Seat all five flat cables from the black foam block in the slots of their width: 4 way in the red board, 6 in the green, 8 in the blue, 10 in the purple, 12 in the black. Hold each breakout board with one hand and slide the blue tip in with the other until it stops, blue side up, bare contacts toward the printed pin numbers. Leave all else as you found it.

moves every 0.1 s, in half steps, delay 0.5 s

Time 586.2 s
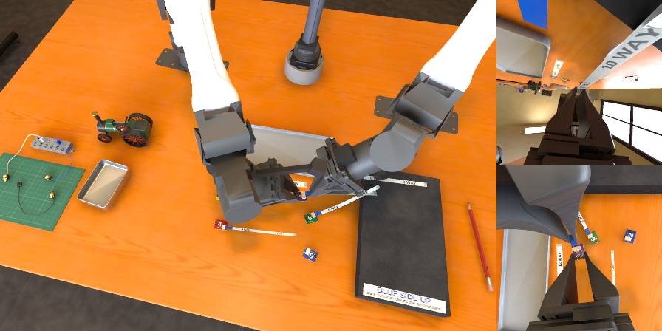C560 R526642315555583499506495400019 L531644316421560489512497401010

L489500497
L492502494500500500500
L493502496
L493498498
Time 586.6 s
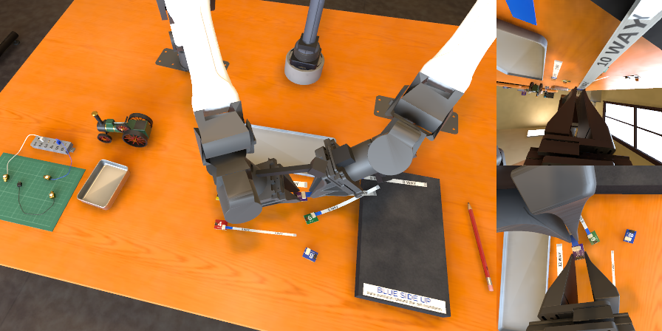C560 R526642315555583499506495400019 L531644316422562492508496400010

L492488494497502505500
L491480490496502507500
L489476491494504508500
L487476491
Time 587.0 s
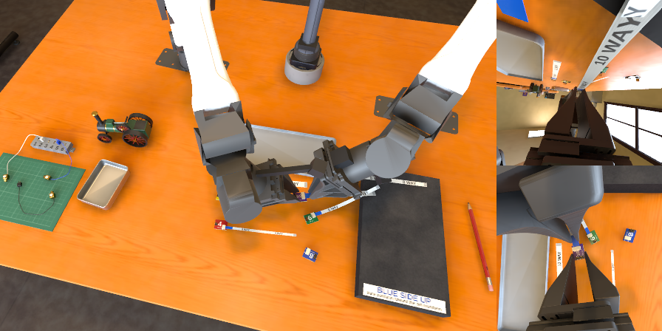C560 R526642315555584499506495400019 L530644315422562492508496400010

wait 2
R509492504501498496500 L478476494494504510500
R516488506500496492500 L467476494493506512500
R527480509499494488500 L456466491490508517500
R541474514500490484500 L445452490485512523500
R555468518498488478500 L433438489483516528500
R569458525499484473500 L420426489478520535500
R581452532497480468500 L409412487476522540500
R593444537498476463500 L401398488471524547500
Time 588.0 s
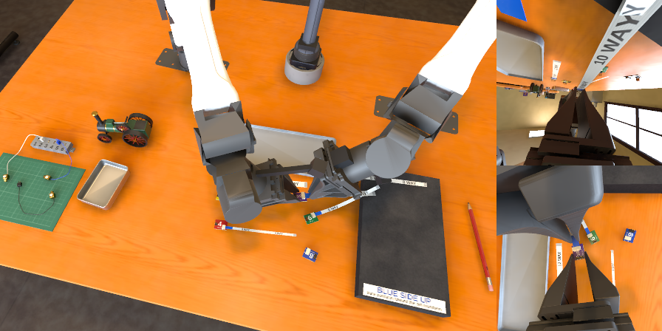C560 R526642315555584499506495400019 L530644316422562492507496400010

R600438541497476459500 L395388489470526550500
R607434543499474457500 L391382488469528552500
R608434545 L389382489467528553500
R608434545
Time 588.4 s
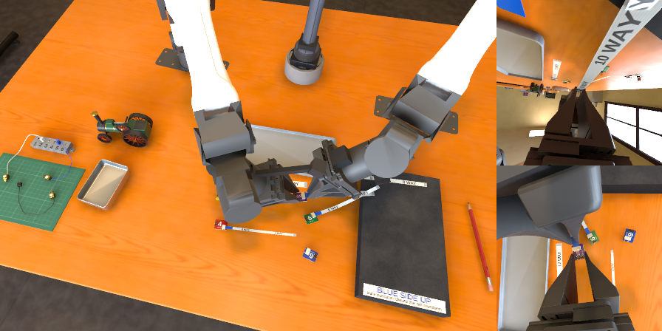C560 R527642315555583499507495400019 L528643316421561493506496400010

L389380487
hold
hold
R600438539498476461500 L397392489470528550500
R588446534497478466500 L408404490475524544500
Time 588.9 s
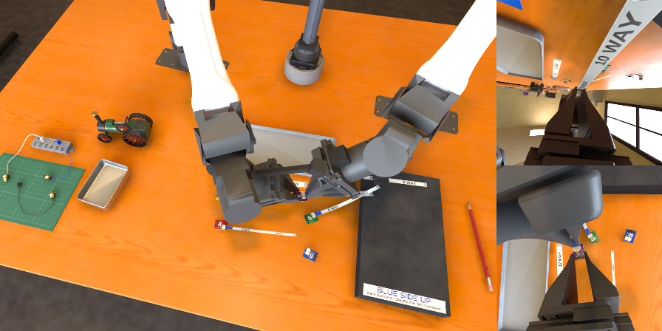C560 R527642315556583499507495400019 L528643316421561493506496400010

R569458527499484473500 L425418491478518535500
R548470518499488482500 L444436492484512525500
R525482510499494490500 L465458495490504515500
R504492501499500496500 L487478497495498505500
R495498497500502500500 L498490499499496498500
R488502495499504504500 L506498500501496496500
R486502494 L506498500
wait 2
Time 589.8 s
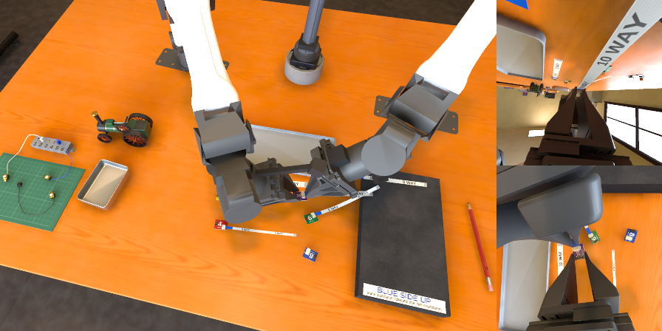C560 R526642316555584500507495400019 L528644316422562492508497400010

R498498499499500502500 L498492501498498501500
R504496501498500499500 L491486498497500503512
R502494499 L491486498
hold
R500494500500500500500 L493486496
L496486495
L508490498499500502500
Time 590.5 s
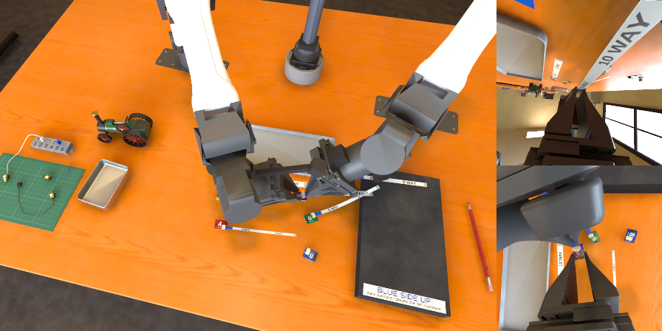C560 R526642315555584500507495400019 L529644316423563491509497400016

R501496498 L521492501500500500500
R504508501501500498500 L530488504
R505524503503500497500 L535482505
R507542504 L528476505501500502500
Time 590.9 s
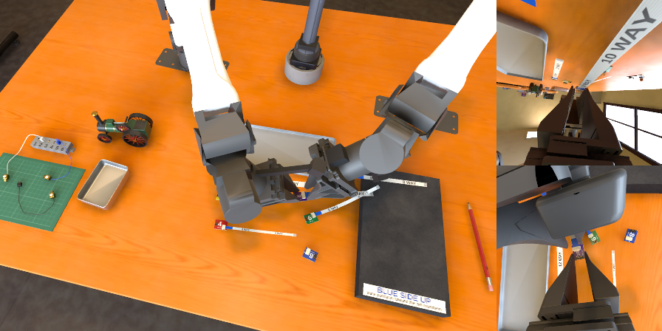C560 R526643316555584500506496400019 L528644316423563492508497400022

R508558508 L519476501501500502500
R509560510506500498500 L511482501
R509552510
R508536508 L499488498497502503500
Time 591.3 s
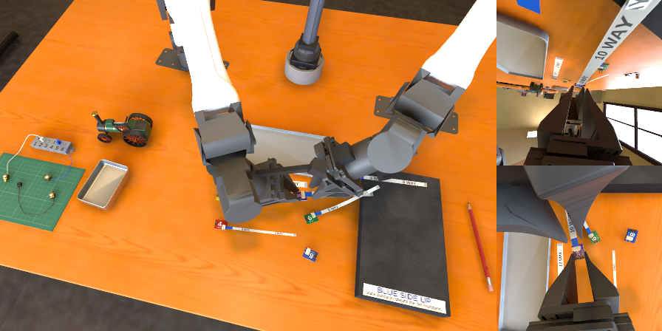C560 R526643315556583500507495400019 L532641316423563491509496400022

R506524507
hold
hold
hold
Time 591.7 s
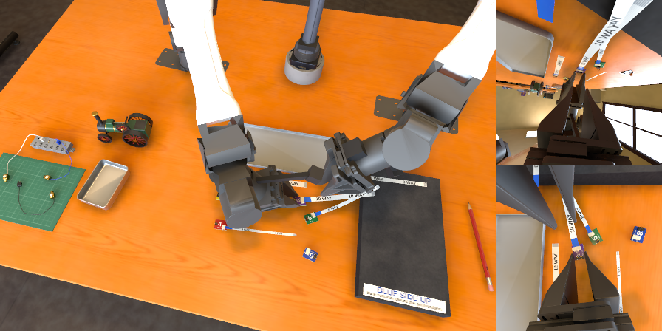C560 R527651316556583500506496400019 L535640316423563491509498400022

R505520509506498498512
hold
hold
hold
R505516509
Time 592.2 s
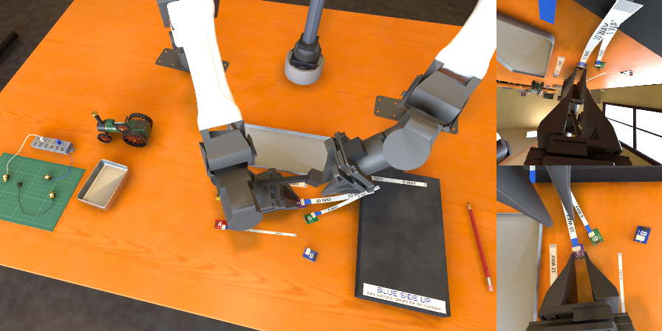C560 R527652315556583499506495400019 L535639316423563491509497400022

R504494505502500499500
R501470504499498498500 L496488495499500502500
R490460509 L492498486499488496500
R476454517498496499500 L488508472503474487506
R453450534494490500500 L484520448507452473500
R428454555494484500500 L481528431513434465504
R407466577496478501500 L480534420520422461500
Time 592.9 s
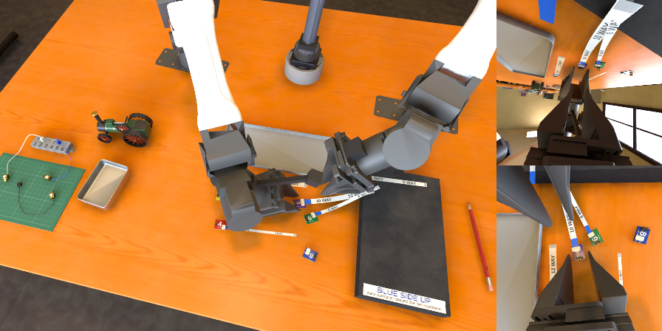C560 R527651315557582499506495400031 L535639316423563491509497400022

R398480590499474502500 L484536417527416462504
R394486599499470504500 L487536416532414464500
R397484601499470504500 L492534419533416470500
R395480601497470503500 L496532439532432479500
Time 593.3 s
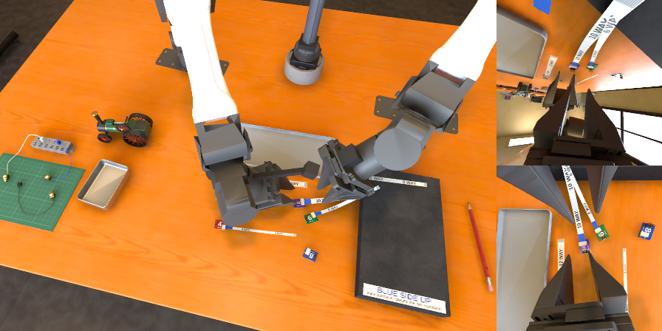C560 R521647320555583502511495401031 L533642310434572478529498404032

R396480599497472503500 L500526456525450485500
R394480599497472503500 L506518478516472489500
R395482601497470505500 L505512486507486494500
R393482602499470502500
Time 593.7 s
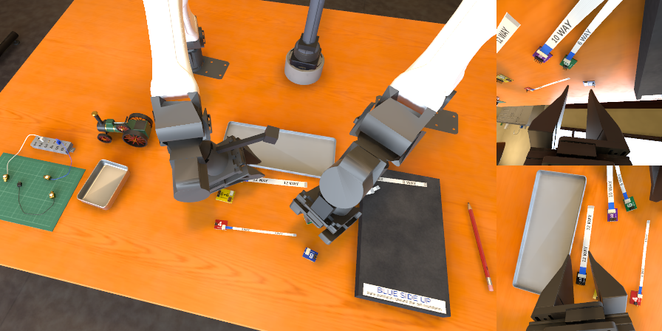C560 R503644336552584510527495404031 L531647294468588465574500433036

R395484601499470502500
R398484598499472502500 L505506495
R405484592499472502500
R424486577499478502500
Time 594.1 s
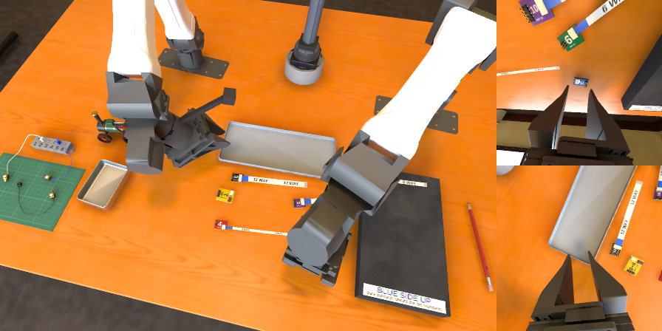C560 R484641353549585518544494411031 L529650288484594471590502456036

R447490558500484500500
R471492537500492500500
hold
hold
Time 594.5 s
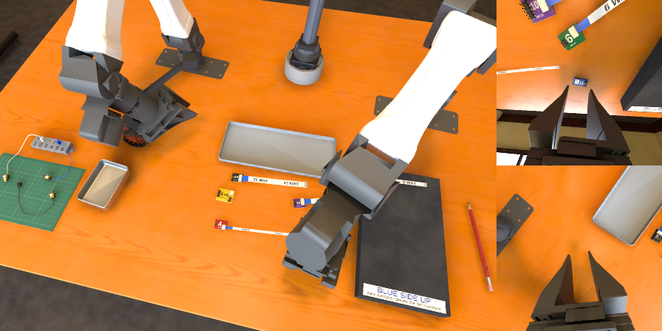C560 R464639370543587525560493420031 L530650288484594471590502456036

hold
R499498504 L507516496
R500498500500500500500 L508526498503496497500
L508534498
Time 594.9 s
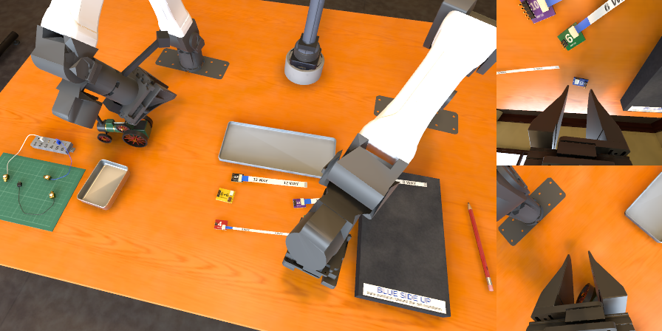C560 R455637379540587528567493426031 L529651288484594471590502456036

R498498501 L509540502
L507536502
L506530500
hold
hold
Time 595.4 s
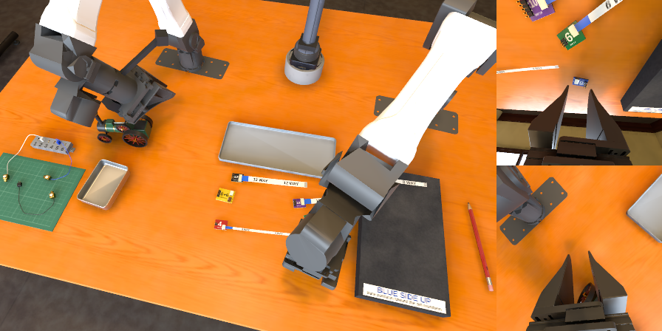C560 R455637379540587528567493426031 L529652287484594471590502457036

L506522498501498498493
hold
L504524501501498498493
hold
L506524500503498497493
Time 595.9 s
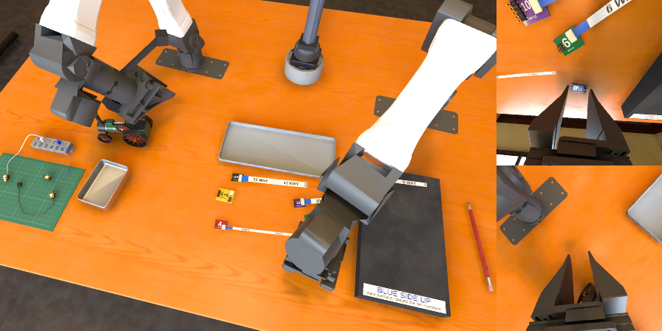C560 R455637379540587528567493426031 L530654287485595471590502457036

hold
L504524501503498497493
hold
hold
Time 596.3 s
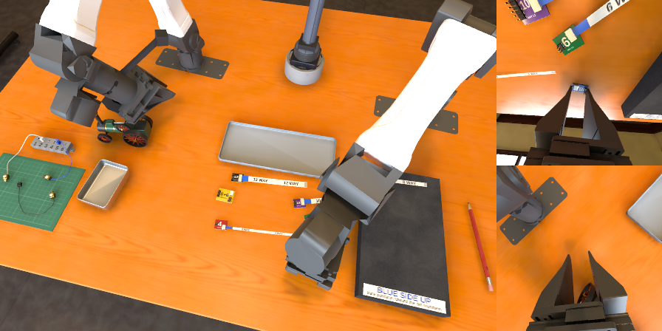C560 R455637379540587528567493426031 L530654287485594471590501457025

L503494497500498500500
L497468497497500503500
L482454511497512503500
L467448530497528505500
L443452557495552505500
L425462581496570507500
L415470598496582507500
L414482604497586505500
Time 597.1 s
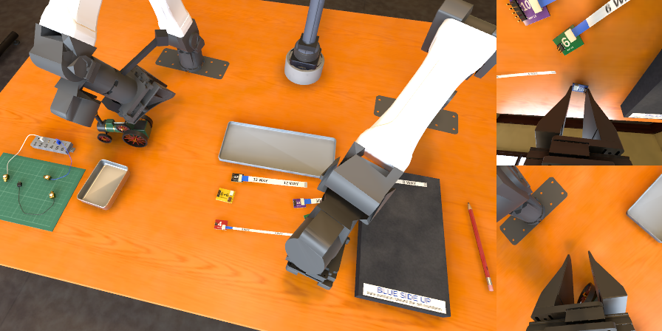C560 R455637379540587528567493426031 L529653288485595472589501455025

L418500610498588501500
L422512610501588498500
L422514608501588498500
L420514609502588499500
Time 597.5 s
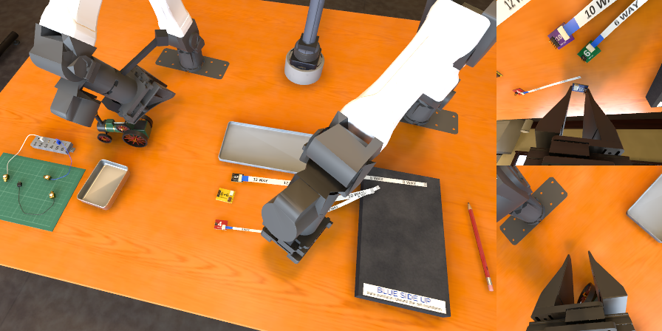C560 R455637379540587528567493426031 L518648301473594479566502425025

L420512611502590499500
L423510612504590499500
L422508610504590499500
L426508609504586499500
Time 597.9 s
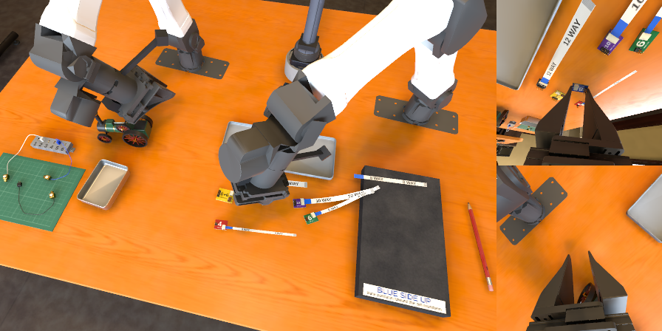C560 R455637379540587528567493426031 L503648320466594496515501401025

L437514596502576499500
L451522580502562499500
L471536554503540497500
L488544532503522497500
